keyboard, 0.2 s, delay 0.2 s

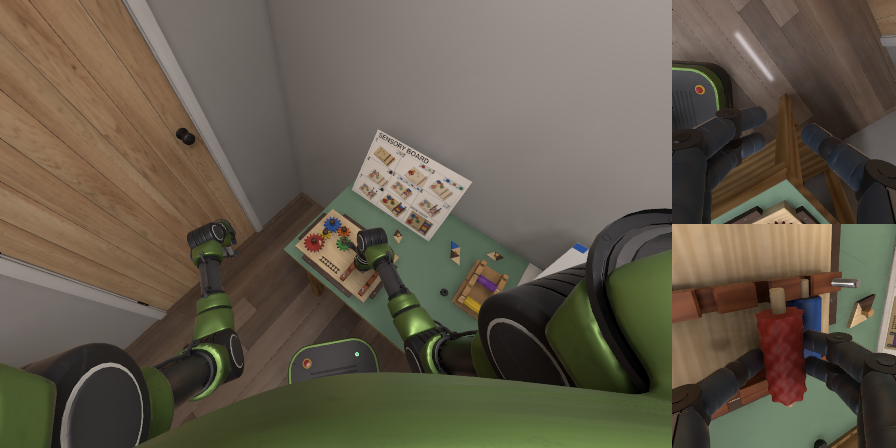R 139 947 372, 32 88 36, 56 -48 67, 27, tips 0 -22 144, 12 22 146, -12 22 146. L -384 908 403, 0 100 0, -13 0 99, 27, tips 0 22 145, 12 -22 146, -12 -22 146. Base. Camera 1025, 0 87 48, 100 0 0

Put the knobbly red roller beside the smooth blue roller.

R> a1 f6 x15 L> x1
